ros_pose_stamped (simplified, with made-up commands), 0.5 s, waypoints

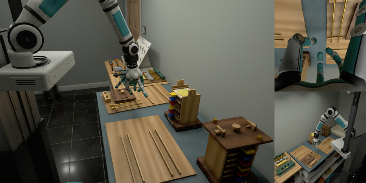R 474 269 152, 7 2 -100, 60 80 6, 36, tips 0 -29 145, 112 -36 130, 14 20 145, -14 20 145, -112 -36 130. Base. Camera 521 -758 647, -3 90 -44, 100 3 -1
pose: {position: {x: 0.4740, y: 0.2691, z: 0.1521}, orientation: {x: 0.319, y: 0.947, z: 0.020, w: 0.031}}
gripper: {position: 0.0359}
thumb: {thumb_x: 0.0000, thumb_y: -0.0291, thumb_z: 0.1452}
index: {index_x: 0.1119, index_y: -0.0360, index_z: 0.1301}
middle: {middle_x: 0.0143, middle_y: 0.0197, middle_z: 0.1453}
ring: {ring_x: -0.0144, ring_y: 0.0198, ring_z: 0.1451}
little: {little_x: -0.1124, little_y: -0.0363, little_z: 0.1296}
base: {forward: 0.0000, left: 0.0000, turn_left: 0.000}

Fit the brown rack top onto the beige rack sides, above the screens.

pose: {position: {x: 0.3955, y: 0.3827, z: 0.1091}, orientation: {x: 0.312, y: 0.950, z: 0.017, w: 0.023}}
gripper: {position: 0.0380}
thumb: {thumb_x: 0.0000, thumb_y: -0.0280, thumb_z: 0.1472}
index: {index_x: 0.1129, index_y: -0.0369, index_z: 0.1289}
middle: {middle_x: 0.0167, middle_y: 0.0227, middle_z: 0.1470}
ring: {ring_x: -0.0159, ring_y: 0.0221, ring_z: 0.1470}
little: {little_x: -0.1127, little_y: -0.0367, little_z: 0.1292}
base: {forward: 0.0000, left: 0.0001, turn_left: 0.000}
